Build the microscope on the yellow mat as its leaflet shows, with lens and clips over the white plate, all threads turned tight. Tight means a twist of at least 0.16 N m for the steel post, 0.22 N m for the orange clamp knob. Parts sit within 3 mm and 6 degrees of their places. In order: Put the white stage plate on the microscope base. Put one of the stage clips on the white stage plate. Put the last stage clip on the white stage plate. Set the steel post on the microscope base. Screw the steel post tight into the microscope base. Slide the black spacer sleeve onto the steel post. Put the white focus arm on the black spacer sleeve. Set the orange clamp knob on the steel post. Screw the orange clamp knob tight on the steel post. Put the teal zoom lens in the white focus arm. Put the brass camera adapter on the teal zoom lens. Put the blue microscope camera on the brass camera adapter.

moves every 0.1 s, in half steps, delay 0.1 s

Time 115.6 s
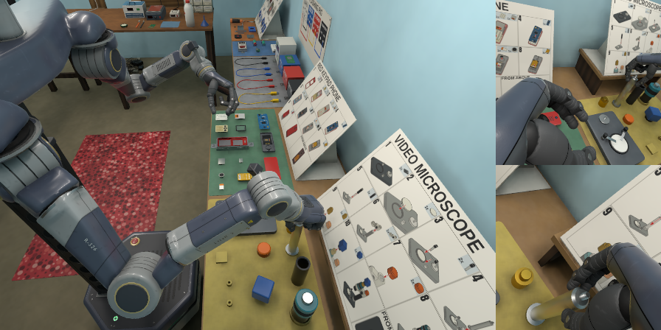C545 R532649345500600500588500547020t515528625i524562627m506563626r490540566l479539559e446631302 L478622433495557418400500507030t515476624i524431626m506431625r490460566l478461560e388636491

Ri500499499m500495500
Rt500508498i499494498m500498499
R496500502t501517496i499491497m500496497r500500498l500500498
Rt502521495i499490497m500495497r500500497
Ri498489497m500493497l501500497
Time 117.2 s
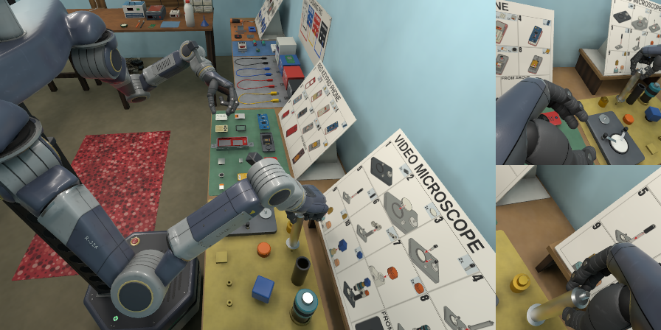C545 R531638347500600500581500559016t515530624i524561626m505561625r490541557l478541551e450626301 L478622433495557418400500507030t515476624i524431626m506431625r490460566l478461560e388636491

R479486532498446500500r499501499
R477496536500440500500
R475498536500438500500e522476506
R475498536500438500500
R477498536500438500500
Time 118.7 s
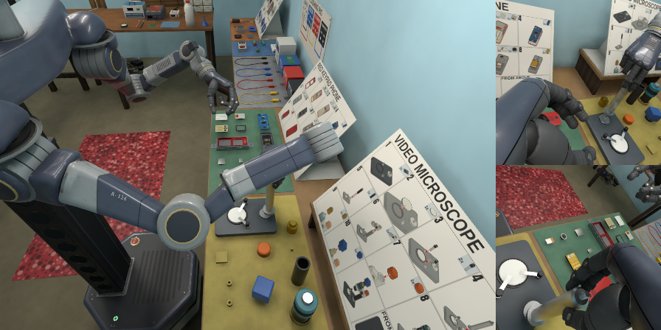C545 R515637373500600500434500576016t515530624i524561626m506561625r490542556l478541551e469606324 L479622433495557418400500507030t515476624i524431626m506431625r490460566l478461560e388636491

R490498510498482500500
hold
hold
Rt504524492i497485495r500501499
hold
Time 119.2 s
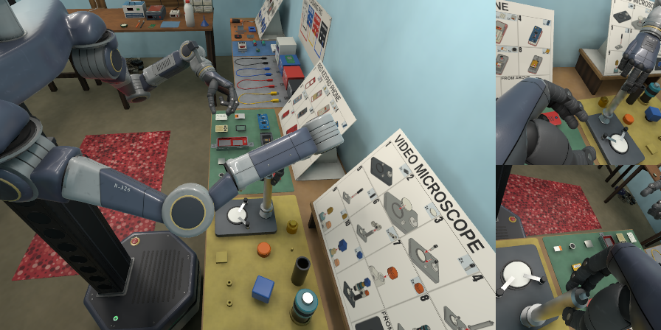C545 R514637374500600500429500570016t515530625i525561626m506561625r490542556l478541551e470604326 L478622433495557418400500507030t515476624i524431626m506431625r490460566l478461560e388636491

R494498504
hold
hold
hold
Re502486496
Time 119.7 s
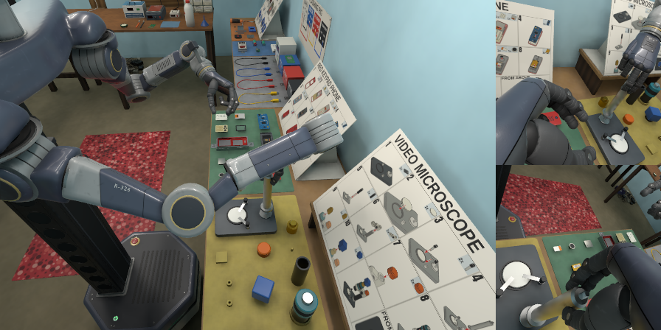C545 R514637374500600500429500570016t516530625i525561626m506561625r490543556l478541551e469604326 L479622433495557418400500507030t515476624i524431626m506431625r490460566l478461560e388636491

Re504478490
Re504476490
hold
hold
hold
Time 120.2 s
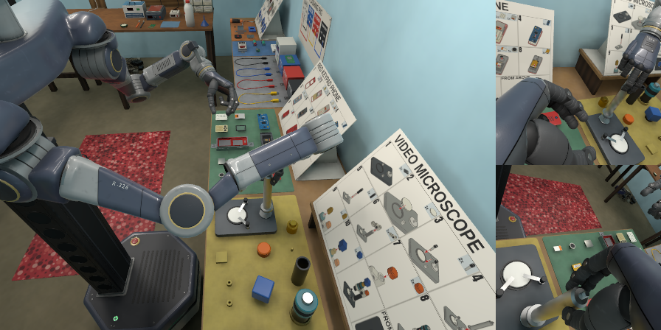C545 R514637374500600500429500570016t516530625i525561626m506561625r490543556l478541551e470601323 L478622433495557418400500507030t515476624i524431626m506431625r490460566l478461560e388636491

R496504500500500502500
R498512498500500504500
R496514500500500504500t503523492i496484494
R496514502
R496512502
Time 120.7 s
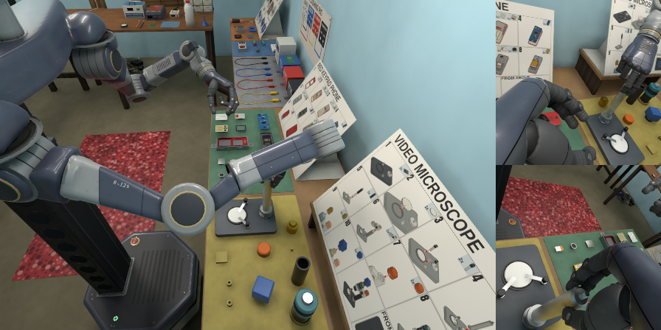C545 R514640374497600500429498570016t516530625i523562626m506561625r490543556l478541551e470602325 L479622433495557418400500507030t515476624i524431626m506431625r490460566l478461560e388636491

R494510502
R494506500
R496502500
hold
hold
R496500502500530500500t501524492i498484494
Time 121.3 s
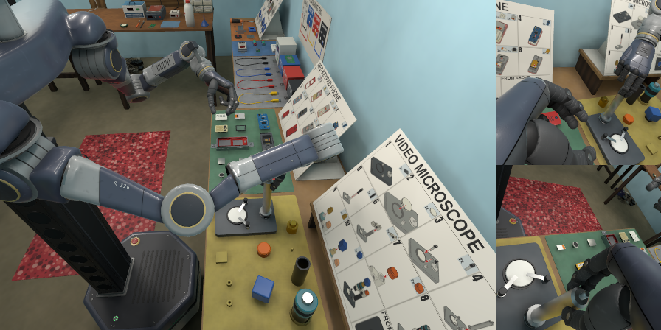C545 R514642374497600500429498570016t516530625i523562626m505561625r490543556l478541551e470603325 L478622433495557418400501507030t515476624i524431626m506431625r490460566l478461560e388636491

R496500502500562500500e479538444
R496500502500584500500
R496500502500600500500
R496500502500606500500e445562435
R496500502500608500500
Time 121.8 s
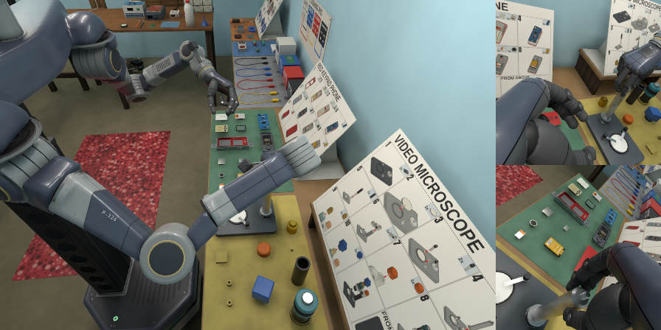C545 R514642374498600501501499600016t514530625i524561626m506561625r490543556l478541551e459618307 L478622433495557418400501507030t515476624i524431626m506431625r490460566l478461560e388636491

R496500502500608500500
R496500502502608500500
R496500502502608500500t505524492
R498500502500608500500
R498500504498608500500e511506532
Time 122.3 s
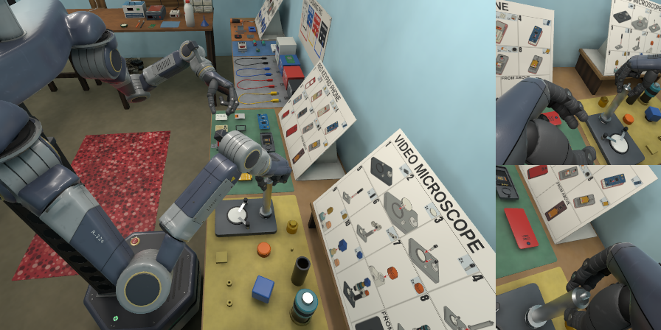C545 R514642374500600503586498551016t513530624i524561626m506562625r490543556l478541551e450628304 L478622433495557418400500507030t515476624i524431626m506431625r490460566l478461560e388636491

R496500504498608500500
R496500502500608500500
R498498502500602500500e537486573
R496498502498574500500t506523492
R496498502498546500500
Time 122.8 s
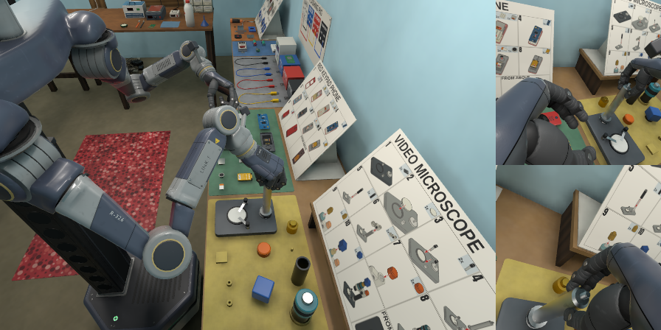C545 R514642374504600502592498460016t514530624i524561626m506562625r490543556l478541551e457627319 L479622433495557418400500507030t515476624i524431626m506431625r490460566l478461560e388636491

R496498502498532502500
R496498502498528502500
R496498502498528502500
R496498504498528500500
R498496510500526500500e534446495
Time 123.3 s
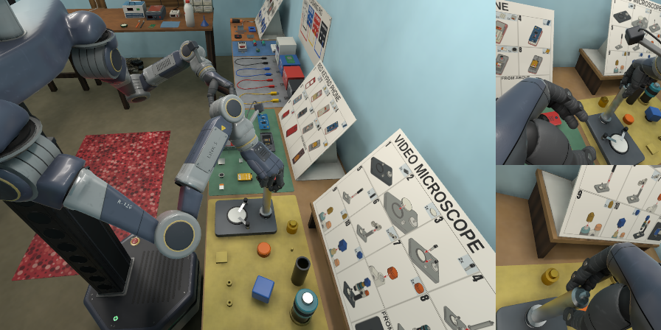C545 R514642374503600501579498439016t514530624i524561626m506562625r490543556l478541551e460625327 L479622433495557418400500507030t515476624i524431626m506431625r490460566l478461560e388636491

R496498506500536500500e559386471
R496500502500556500500e562350489
R496500502500572502500e548354525
R496498502500576502500e527388546
R496498502502574500500e513418552
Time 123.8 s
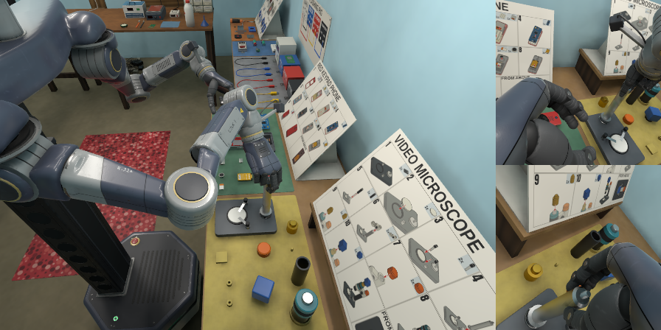C545 R514642374503600498530497405016t514531624i524561626m506562625r490543556l478541551e472592330 L479622434495557418400500507030t515476624i524431626m506431625r490460566l478461560e388636491

R496498502502552500500t506522492i497483493e505450540
R496498502502522500500
hold
R496498502500500500500
Rt505522493i497484495
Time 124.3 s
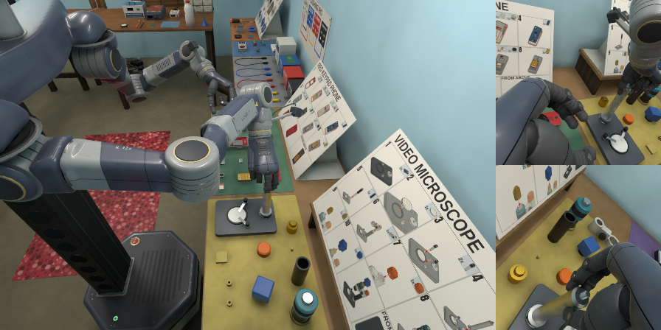C545 R514642374503600499513498401016t515530624i524561626m506562625r490543556l478541551e473586334 L478622433495558418400500507030t515476624i524431626m506431625r490460566l478461560e388636491

Rt503511497i498493498m500495498
Rt500499500i500501500m500501500
Rt500498500i500501500m500502500
Rt500497500i500502500m500503500
R496500502t500497500i500503500m500503500
Rt500494500i500508499m500507500r500499502l500499502
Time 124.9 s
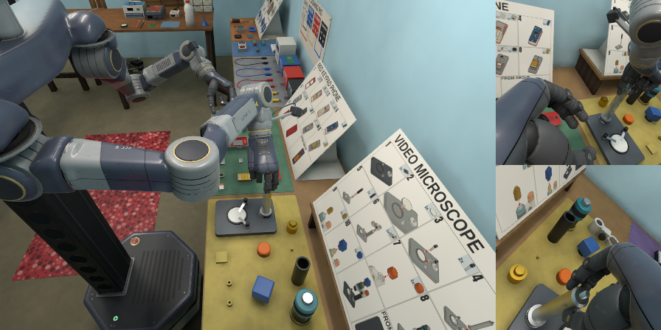C545 R514642374503600499513498401023t515527624i524565627m506565625r490543556l478541551e473586334 L478622433495557418400500507030t515476624i524431626m506431625r490460566l478461560e388636491

Rt500496500i499508499m500504500r500499504l501497503
Rt500498500i499505499r500497505l501498505
Ri500501500m501500500r500499506
Ri500498500
R498500502500482500500r500500504l500500502e502480492
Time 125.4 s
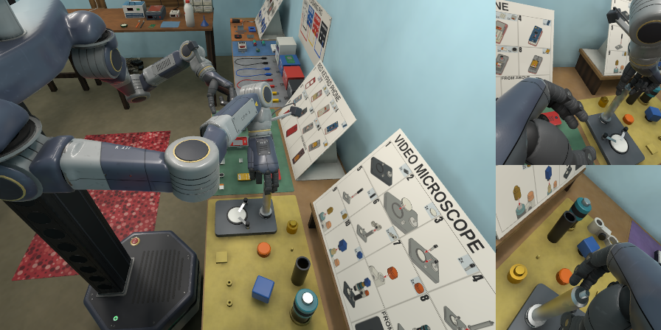C545 R514642374503600499513498401032t515524624i524571626m506570625r490540563l479539556e473586334 L478622433495557418400500507030t515476624i524431626m506431625r490460566l478461560e388636491

R498500502500454500500r500500502l500500502e500452474
R498498500500426500500r500500502e497442452
R496500500500406502500r500500502l500500502
R496502500500396502500
R496500500500394500500
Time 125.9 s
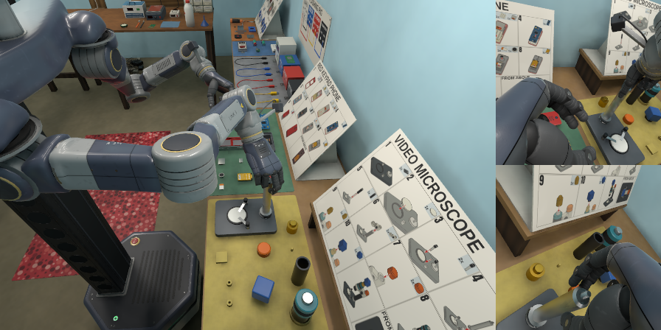C545 R514643374502600500576499435031t515524624i524570626m507570625r490540566l478539559e471574319 L478622433495557418400501507030t515476624i524431626m506431625r490460566l478461560e388636491

R496500502500394500500
R498500504500392500500l501500500e462496401
R498498502500398500500
R498498500500408500500e461506427
R498500502502414500500
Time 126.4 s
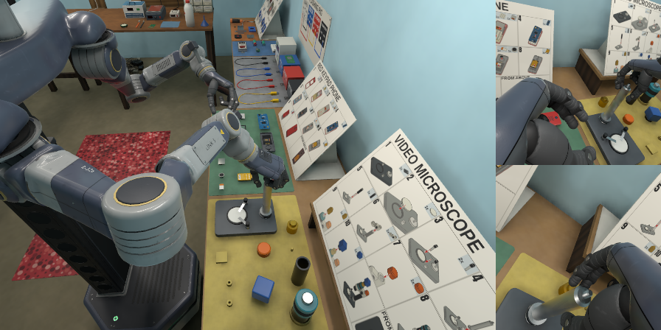C545 R513643374500600500597500526031t515524624i524570626m507570625r490540566l479539559e461573294 L478622433495557418400501507030t515476624i524431626m506431625r490460566l478461560e388636491

R500500502502424500500e475512460
R502498502502432500500
R502498502500434500500
R500498502500434500500
R498500502500432498500
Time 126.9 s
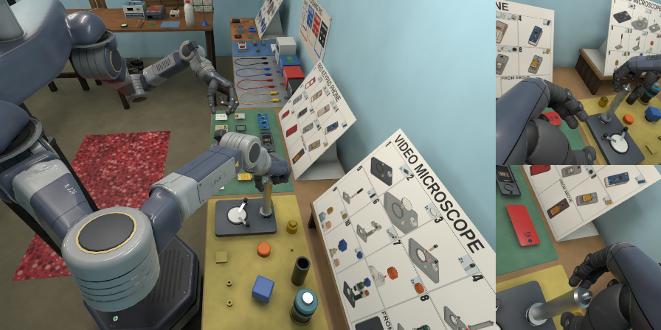C545 R513643374499600500559500580031t515524624i524570626m507570625r490540566l479539559e457580287 L478622433495557418400500507030t515476624i524431626m506431625r490460566l478461560e389636491

R498502502500432498500
R498502502500422500500
R496500502498410500500
R496502504498402500500e541526577
R496502504500396498500
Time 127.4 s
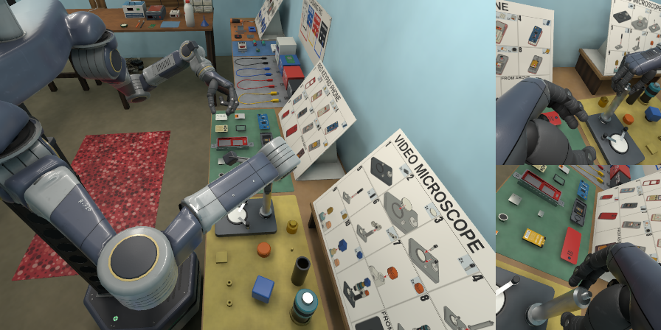C545 R514643374499600500486500599031t515524625i524570626m507570625r490540566l479539559e463593298 L478622433495558418400500507030t515476624i524431626m506431625r490460566l478461560e388636491

R496500504500400498500e546492607
R496500502498414500500
R496498502498442500500t500505500i500495500m500495500
R496498502498474498500
R496498500498494498500t500505500i500494500m500495500
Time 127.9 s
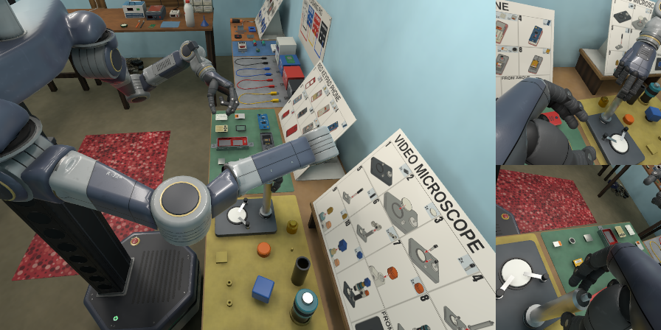C545 R514643374500600501429499570026t515525625i524566626m507566625r490540566l479539559e471591317 L479622434495557418400500507030t515476624i524431626m506431625r490460566l478461560e388636491

Rt500500499i500494500m500495500
Ri500494500m500495500
Rt500499500i500494500m500495500
Ri500498500m500494500
Rt500502500i500498499m500499499
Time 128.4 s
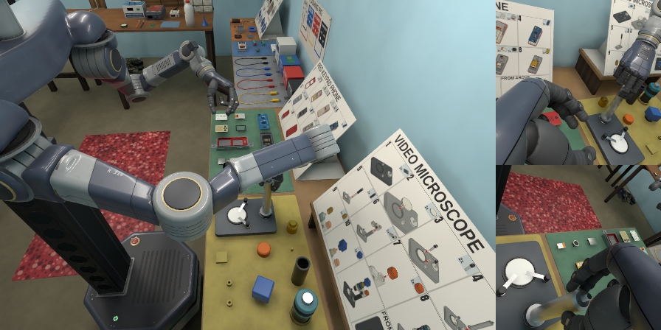C545 R513643374500600500429500570021t515524624i524560626m507561626r490540566l479539559e471591317 L478622433495557418400501507030t515476624i524431626m506431625r490460566l478461560e388636491

Rt501511498i499495498m499496498r500500498l500500499
Rt502519495i498491497m499493496r500500497l500500497
R498500500500516500500t502517495l501500497
R496500500500544500500t501517496i498489497m500491497r500500497e489504454
R496500500500572500500r500500497l501501497
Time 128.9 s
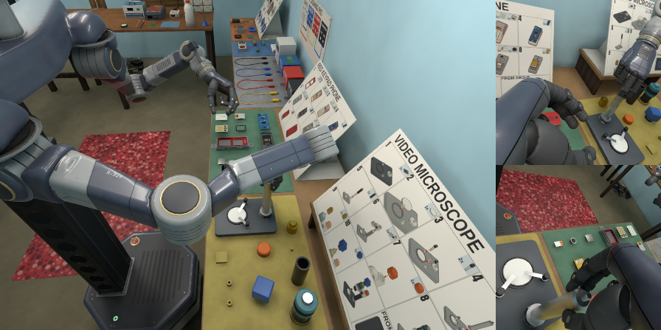C545 R513643374500600500446500584017t514527624i524559626m506560626r490540563l479539556e469591312 L479622433495557418400500507030t515476624i524431626m506431625r490460566l478461560e388636491

R496500500498594500500t502517495i498489496m500490496
R498502500500604498500t504520494i498489496m499489495r500500497e456508409
R498502500500604498500t505522493i498488495m499488494r500500497l500500498e457486421
R496500500500598500500t506523492l500500498e467458441
R496500500502584500500r500501497e481444466
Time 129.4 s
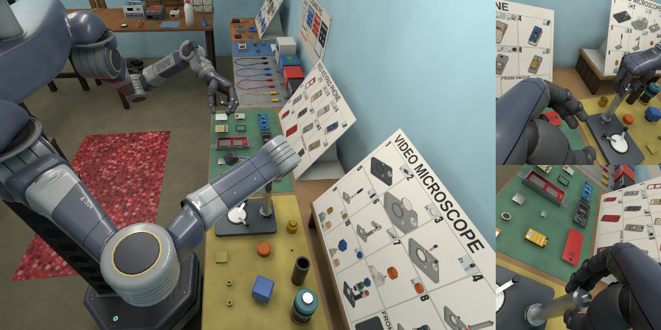C545 R514643374500600500535500594016t513528624i525558625m507560626r490540559l479540553e459587290 L479622433495557418400500507030t515476624i524431626m506431625r490460566l478461560e388636491

R494500500500574500500t506522493l500501499
R494500500500570500500
R492500502500566500500e506422522
R492500502498564500500t506522493i496487495m499487494r500501499l500501499
R492500502498564500500
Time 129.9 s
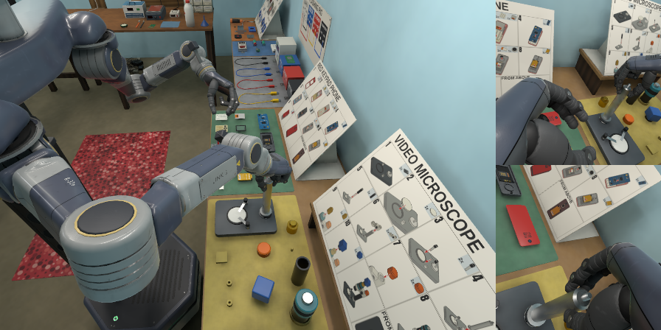C545 R514643374500600500584500555016t513528624i524559626m507561626r490541557l478541551e458568291 L479622433495557418400500507030t515476624i524431626m506431625r490460566l478461560e389636491

R492500502498570500500
R492500502500578500500t507522493m499486494r499501499e527492550
R492500502500588500500e533496565
R492500504498598500500e539504581
R492500504498604502500e540516597
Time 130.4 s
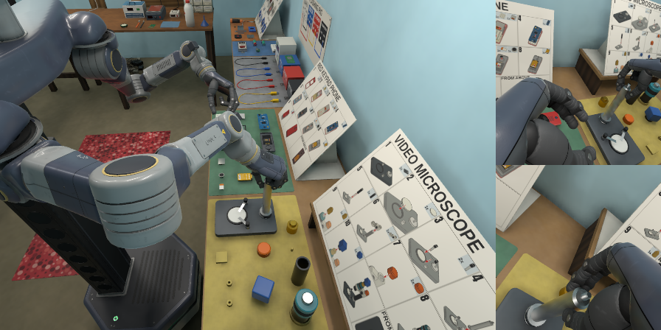C545 R514643373501600501597500477017t516528624i523560626m507560626r490542556l478542551e465564306 L479622433495558418400500507030t515476624i524431626m506431625r490460566l478461560e389636491

R492500506498608502500e534522595
R492500506498608500500e528530597
R492500506498608500500e520536590
R492500508500602502500e515540582
R494500508500588502500e509538568
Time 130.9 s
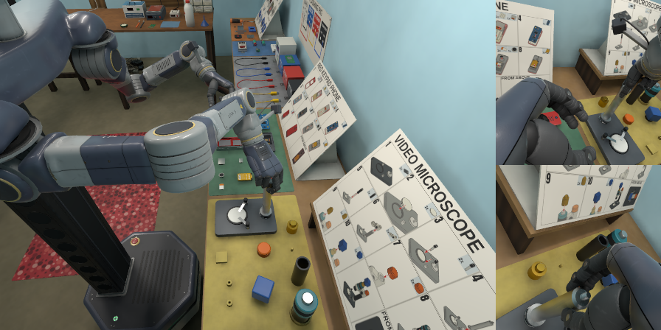C545 R514643373501600500534500406017t516528624i523560626m507560626r490542556l478542551e472571330 L479622433495558418400500507030t515476624i524431626m506431625r490460566l478461560e389636491

R494500508500564502500t503521493i498485495r500501500
R494500508500532500500
R494500508500510500500
hold
hold
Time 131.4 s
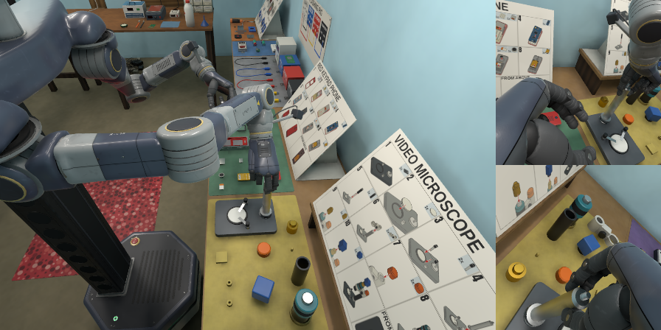C545 R514643373501600500513500401017t516528624i525560626m507560626r490543556l478542551e472575336 L478622433495558418400500507030t515476624i524431626m506431625r490460566l478461560e388636491

Rt501513496i498491497m499492497
Rt500502500i500498500m500499500
Rt500499500i500501500m500501500
Rt500497500i500502500m500502500
Rt500496499i499503499m500503499
Rt500494500i500507499m500507499r500499501l500499501
Rt500497500i500509499m500508499r500500503
Rt499500501i499508499m499508500r500498506l501498505
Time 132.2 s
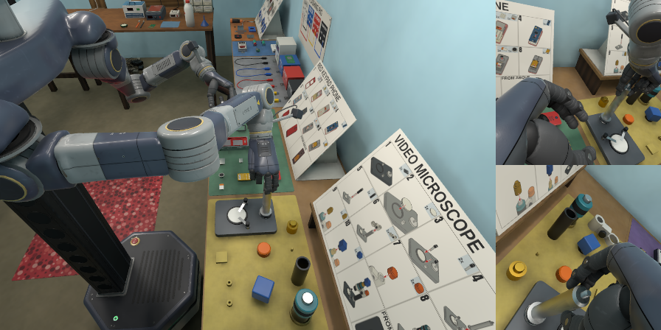C545 R513643374500600500513500401031t516522624i525568626m507568625r490542557l478541552e472575336 L479622433495557418400500507030t515476624i524431626m506431625r490460566l478461560e388636491

Ri499503499m499502500r500499503l501499504
Ri499499500r500497504
R496498500500490500500m500498500r500499505l501499503
R498498500500462500500
R498500502500432500500i500499500r500500502l500499503e497476458
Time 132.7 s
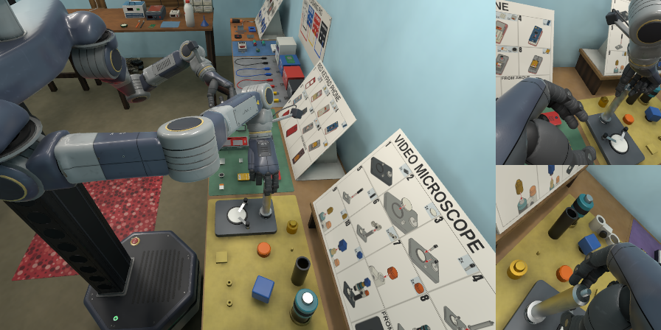C545 R513643374500600500520500402032t515524625i524571625m506570625r490540564l479539557e472574333 L479622433495557418400500507030t515476624i524431626m506431625r490460566l478461560e388636491

R496500502500410500500r500500501
R496498500500398500500e487472422
R498498502500394498500l500501501
R498500502500394498500e474480408
R496500502500394500500
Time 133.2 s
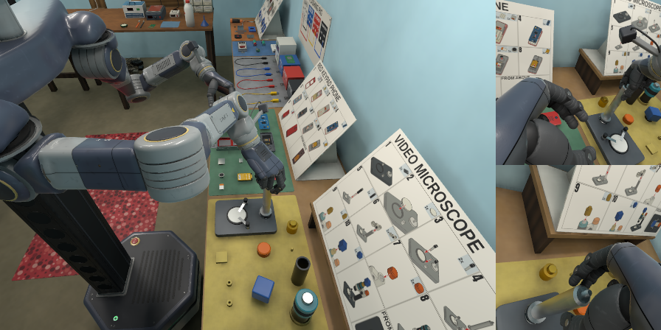C545 R513643374500600500593500464031t515524625i524570625m506570625r490540566l478539559e468566313 L478622433495557418400501507030t515476624i524431626m506431625r490460566l478461560e389636491

R496498502500398500500e464494409
R498498502502406500500
R498500502502414500500e469496443
R498500502502424500500
R502498502502434500500
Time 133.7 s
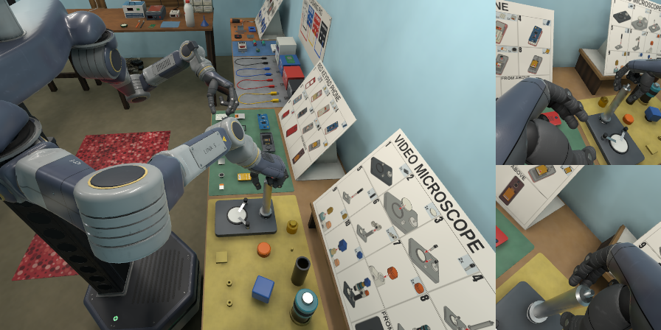C545 R513643374500600499590501543031t515524625i524570625m506570625r490540566l478539559e459563294 L478622433495558418400501507030t515476624i524431626m506431625r490460566l478461560e388636491

R502498502502440500500
R500498502500440498500
R498500502500436498500e498600476
R498500502500432500500e504622492
R496502500500430500500
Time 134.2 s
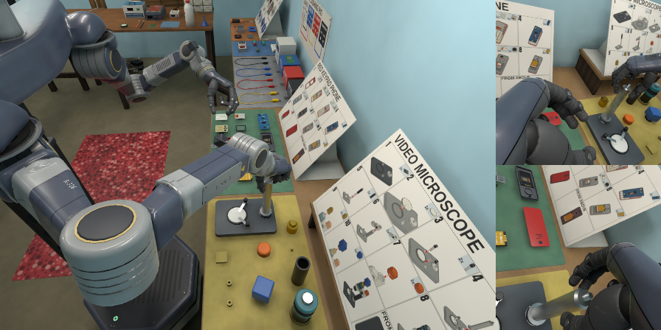C545 R513643374500600500551500586031t515524625i524570625m506570625r490540566l478539559e458583288 L478622433495557418400501507030t515476624i524431626m506431625r490460566l478461560e388636491

R496502502500420500500
R498500504498410500500
R498500504498402498500e543522579
R498500502500396498500
R498498502500404500500e544490607
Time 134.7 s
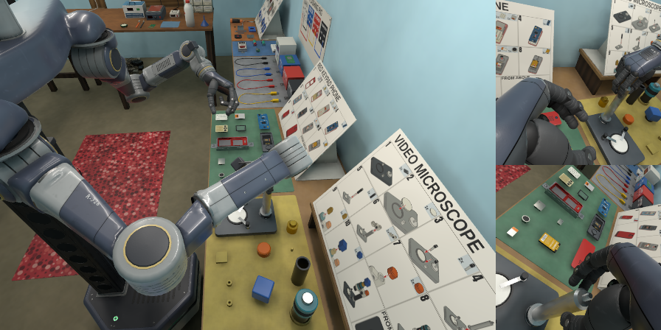C545 R514643374500600500471500596031t515524625i524570625m506570625r490540566l478539559e466593304 L479622433495557418400500507030t515476624i524431626m506431625r490460566l478461560e388636491

R496498502498420500500
R496498502498450498500
R496498502498480500500
hold
Rt500503500i500498500m500498500
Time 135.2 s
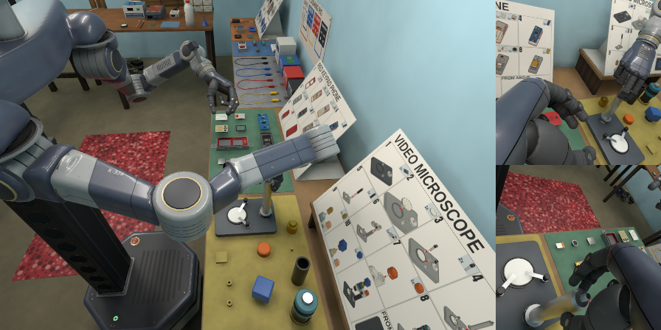C545 R513643374499600500429499570031t515524625i524570625m506570625r490540566l478539559e471590318 L478622433495558418400500507030t515476624i524431626m506431625r490460566l478461560e389636491

R496500502500500498500t500506500i500495500m500495500
Rt500507500m500495500
Rt500502500i500495500m500495500
Ri500495500m500495500
Rt500500499i500495500m500495500
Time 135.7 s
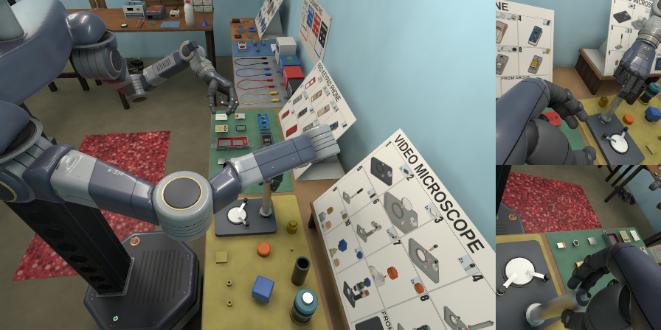C545 R514643374500600500429500570023t515527625i524564625m506564625r490540566l478539559e471590317 L479622433495557418400500507030t515476624i524431626m506431625r490460566l478461560e389636491

Ri500495500m500495500
Ri500495500m500494500
Rt500505499i499499499m500499499
R496500500t501515496i499496498m500496497r500500498l501500499
Rt502523493i498492496m499493495r500500497l501500497
